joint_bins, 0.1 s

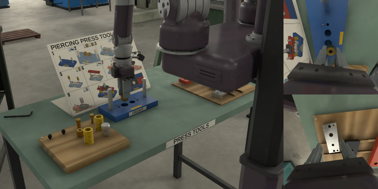R joints 39 41 54 95 -2 -10 52, 255 -344 38, 1 0 -100, 100 2 1, 58. L joints -18 69 5 90 -1 16 96, 458 63 55, -1 1 -100, -97 23 1, 29. Torso joints 885. Base. Camera -466 813 594, 67 -61 -42, -68 -73 -2

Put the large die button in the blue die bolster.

128 128 128 128 128 128 128 157 128 130 128 125 128 129 128 0 128 128 128 128
